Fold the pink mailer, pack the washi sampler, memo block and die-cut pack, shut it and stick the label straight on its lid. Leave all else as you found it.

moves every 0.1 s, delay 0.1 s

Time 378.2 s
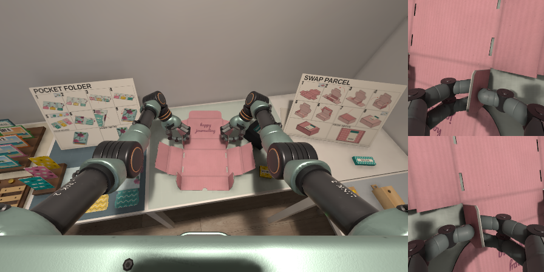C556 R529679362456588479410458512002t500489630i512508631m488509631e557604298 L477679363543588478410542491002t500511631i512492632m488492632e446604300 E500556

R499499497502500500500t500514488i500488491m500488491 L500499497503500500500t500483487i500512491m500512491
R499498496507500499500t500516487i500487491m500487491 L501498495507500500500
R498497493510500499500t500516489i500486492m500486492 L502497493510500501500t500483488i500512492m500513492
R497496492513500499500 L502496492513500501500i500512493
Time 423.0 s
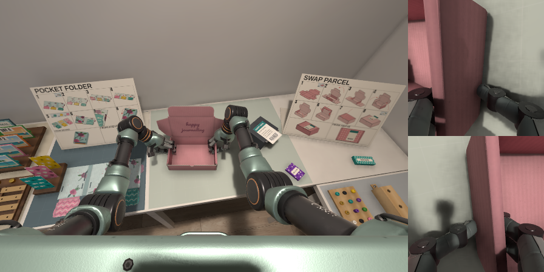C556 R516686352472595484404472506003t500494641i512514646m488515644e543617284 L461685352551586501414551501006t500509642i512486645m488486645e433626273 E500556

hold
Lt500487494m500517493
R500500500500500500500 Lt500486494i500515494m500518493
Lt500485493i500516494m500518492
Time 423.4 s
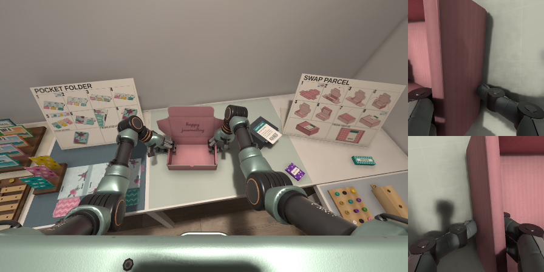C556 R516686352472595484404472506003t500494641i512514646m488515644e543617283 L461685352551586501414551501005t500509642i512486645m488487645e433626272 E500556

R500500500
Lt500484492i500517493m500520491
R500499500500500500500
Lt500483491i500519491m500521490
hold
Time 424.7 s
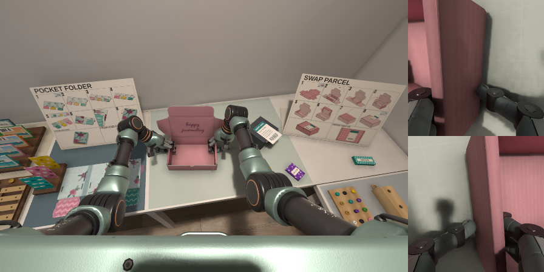C556 R516685352472595485404472506008t500491641i512516646m488517645e543617282 L461685351551586500414551501004t500508641i512486645m488487645e433626272 E500556

Rt500477503i500512500m500514501
Rt500473504i500511500
Rt500473504m500507501
Rt500475504m500501501
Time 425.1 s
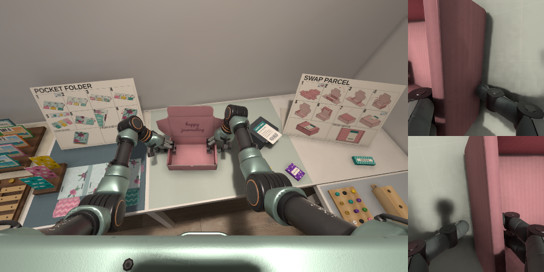C556 R515685352471595485404472506031t500480642i512527646m488528646e543617283 L461685351551586501414551501004t500508641i512486645m488487645e434626272 E500556

Rt500476503
Rt500477503m500499500
Rt500477503
R505506497498500500500t500478504
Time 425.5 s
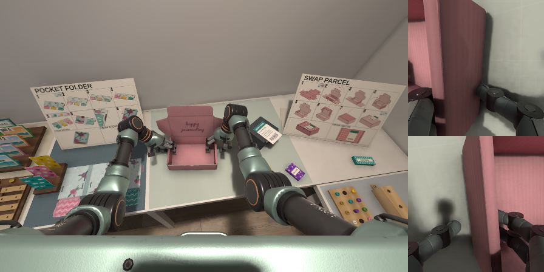C556 R515684352471595485404472506042t500471643i512530646m488530647e542617283 L461685352551586501414551501004t500508641i512486645m488487645e434626272 E500556

R505506496500500503500 Lt500484492m500522489
R506507496503501508500
R507507496506501511500t500481503
R506508496507501512500
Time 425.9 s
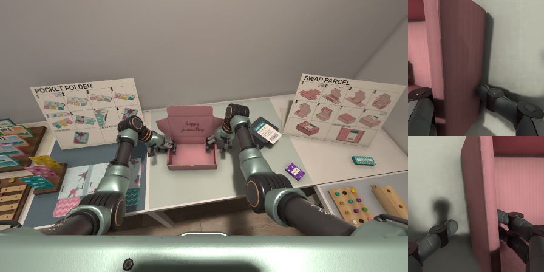C556 R515683352467594487406468505045t500468644i512530646m488530646e544618281 L461685352551586501414551501004t500508642i512487645m488487645e434626273 E500556

R505508497508501513500t500482503
R504509498508501513500
R503507498505500510500t500483502
R502505499t500483502
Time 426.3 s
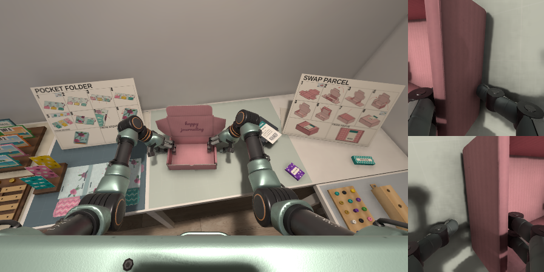C556 R516682352453588499412453502045t500468645i512530646m488530646e548624275 L461685352551586501414551501004t500508642i512487645m488487645e434625274 E500556

R501500500t500484502
R501493500t500486502
R501483500
R501472499t500491499i500499500m500499500
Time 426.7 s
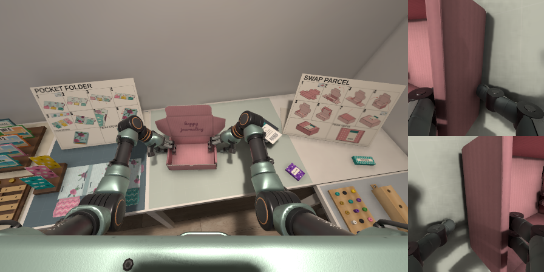C556 R516680352449586500414449501053t500460647i512530646m488530646e549624273 L461685351551586500414551501004t500508642i512487645m488487645e434625272 E500556

R501462497501501502500t500497498i500495500m500495500
R502457494501503503500t500501498
R504465491501511508500t500504499m500495500 L507502499
R505481489501519514500t500505499i500496500m500495500 L515502499
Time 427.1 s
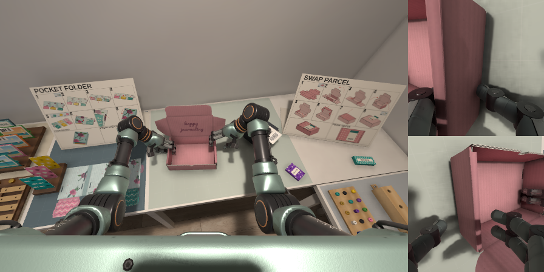C556 R516666350447585502415447502057t500452646i512527646m488526646e549625270 L461685351551586500414551501004t500508642i512487645m488487645e433626272 E500556

R507492487501525518500t500505500i500496500m500495500 L523502498
R507494486501527519500t500505500i500496500m500495500 L527502497
R506495486502526519500t500505500i500496500m500495500 L528503497
R504497486502526519500t500505500i500496500m500495500 L527503497
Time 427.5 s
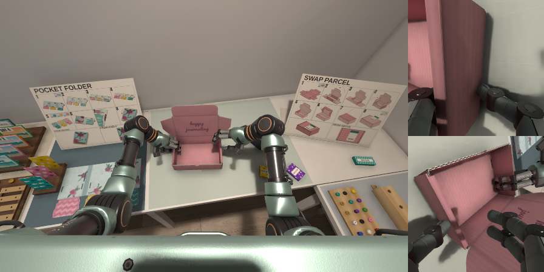C556 R518660346434572523433430526046t500458645i512522646m488521646e556631254 L468685351551586501414551501004t500508642i512487645m488487645e438626271 E500556

R502498486502526519500t500505500i500496500m500495500 L526503498
R500499487502526519500t500505500i500496500m500495500 L527503498
R496499488494520518500t500505500i500496500m500495500 L527503498
R491500489484510517500t500505500i500496500m500495500 L526503497499501500500
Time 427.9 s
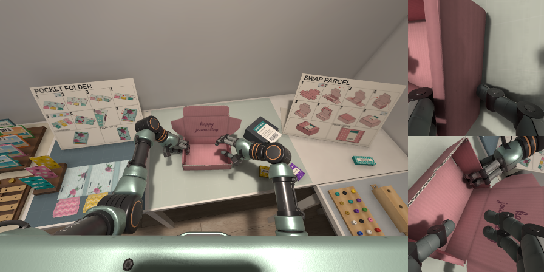C556 R519658341431552550468416543036t500464645i512518646m488516646e558633233 L479685351551586501414551501004t500508642i512487645m488487645e446626272 E500556

R486501491477502516500t500505500i500496500m500495500 L525503498
R481505493473498516500t500505500i500496500m500495500 L523503499
R478505494472497516500t500505500i500496500m500495500 L515503498500500499500
R476505493472497516500t500505500i500496500m500495500 L508503497
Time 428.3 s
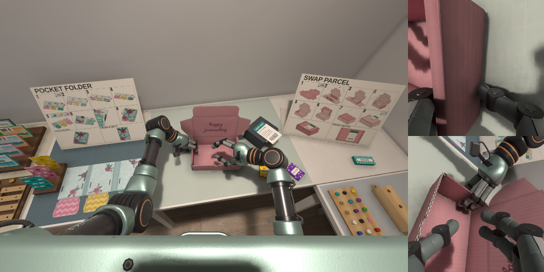C556 R513659337423548542491427568026t500469646i512514646m488510647e557633234 L488685351551586500414551501004t500508642i512487645m488487645e452625272 E500556

R476505493473497515500t500505500i500496500m500495500
R476506493472496516500t500505500i500495500
R477506494472497516500t500505500i500495500
R477506493471497516500t500505500i500495500
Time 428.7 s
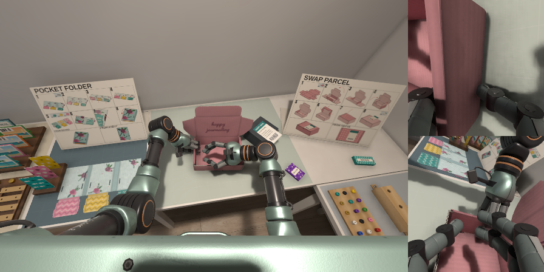C556 R503661334411541520501458591015t500475646i512509646m488505647e555633243 L490685351551586500414551501004t500508642i512487645m488487645e454625272 E500556

R479506493475497514500t500505500
R482505494479497512500t500505500
R488503496486498508500t500505500
R495500498493499504500t500505500
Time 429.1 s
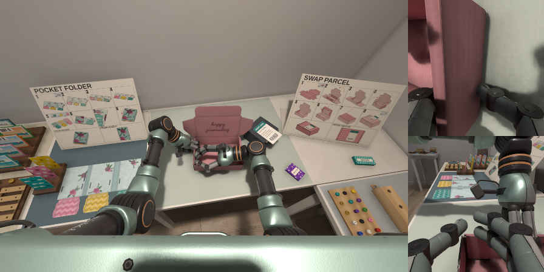C556 R494663331403526504502494600006t500481646i512505647m488504647e552632251 L490685350551586500414551501004t500508642i512487645m488487645e453625272 E500556

Rt500505500
Rt500505500
R500500500t500505500
R500505501t500505500
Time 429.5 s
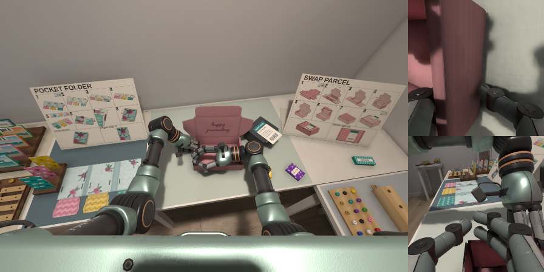C556 R493664331402522501501501600000t500487646i512504646m488504647e552631253 L490685350551586500414551501004t500508642i512487645m488487645e453625272 E500556

R500512503501499499500t500505500 Lt500484493m500522489
R501513502501498499500t500505500
R501510501t500505498i500496499m500496499 L501504498
R501509499t500513493i500489495m500490495 L501506498
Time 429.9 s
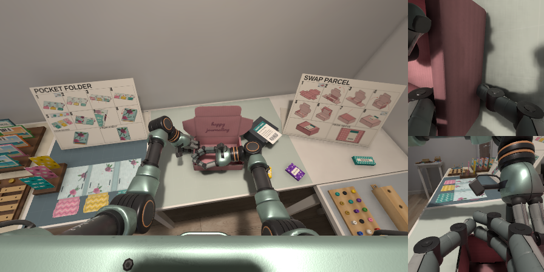C556 R492667332403523500500500600000t500492646i512504646m488504646e552631256 L490685351551586500414551501004t500508642i512487645m488487645e453625272 E500556

R501511498t500519489i500484492m500485492
R501513498t500514493i500489495m500489495 L501507498
R501516497t500506497i500495498m500495498 L502508498
R502516497499500498500t500499500i500501500m500500501
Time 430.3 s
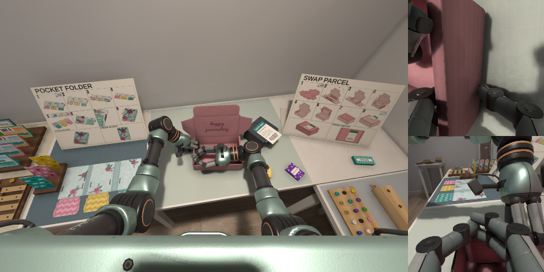C556 R492668334402521500500498600000t500496644i512501645m488501645e552630259 L489686351551586500414551502004t500508642i512487645m488487645e453625273 E500556

Rt500499500m500501501 L502507498t500487494i500520491m500523488
hold
hold
R502515497t500501500
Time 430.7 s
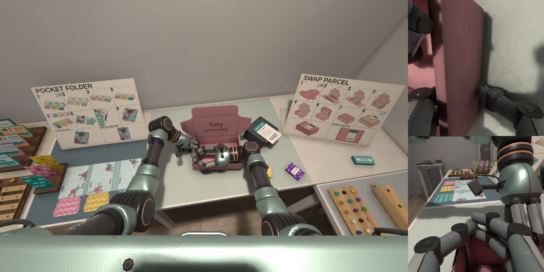C556 R492668334402520500500497600000t500494644i512502646m488501645e552630260 L489686352551586501414551502003t500507641i512487645m488487645e453625274 E500556

Lt500488496i500518492m500521490
R503512496498501497500 L502505498t500495498i500508497m500510496
R504507496498502497500t500501499 L502503498t500501500i500499500m500499500
R503503496498502497500i500499500 L502502498t500502500i500498500m500498500
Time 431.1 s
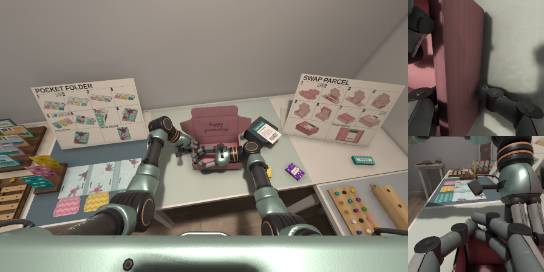C556 R492668334402520501500498600000t500493645i512502646m488502645e552630259 L489686352551586501414551502004t500507641i512486645m488487645e453625274 E500556

R502499497 L502499498t500503501i500498500m500498500
R500489497t500499500i500501500m500502500 L502497498t500505501i500497499m500498499
R500478497i500502500m500504500 L503494500500501500500t500513503i500492500m500493500
R509477498507501496500t500490501i500512501m500513501 L502493500t500518504i500490500m500491500
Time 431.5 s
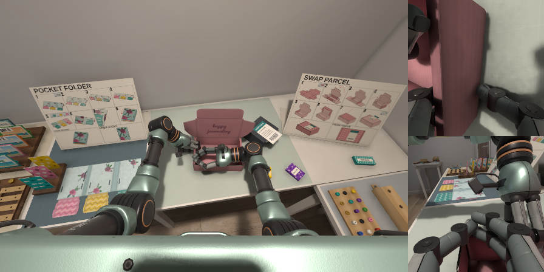C556 R493666332403523502502500600000t500493644i512502646m488502646e552631254 L490685350551586500414551501009t500509641i512483646m488483646e453625271 E500556

R522484498517502490500t500481501i500516500m500521501 L500492500t500518504i500494501
R532491498525503486500t500474501i500523501m500524501 L499493498t500514504m500497501
R536492499528503484500t500472500i500529500m500526500 L500493499t500512503i500500501
R537492499528503484500t500472500i500533501m500530500 L500485499500500499500
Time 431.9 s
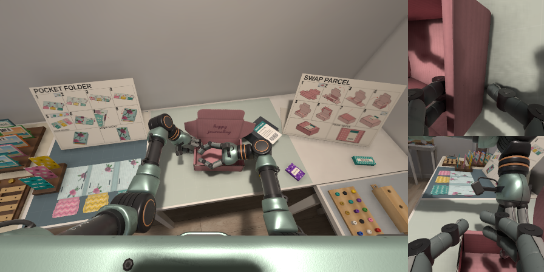C556 R501660332406533510503479598024t500477646i512516646m488520647e555633246 L490682351551586499414551502033t500525644i512475646m488475646e454625272 E500556

R537491499528503484500t500472500i500534500m500531500 L499472499500500498500
R537492499528503484500t500478500i500526500m500526500 L497460498499499499500t500498500
R537492499529503484500 L493453497498498500500t500494499
R536493498528502484500i500507499m500507499 L488460495491492498500
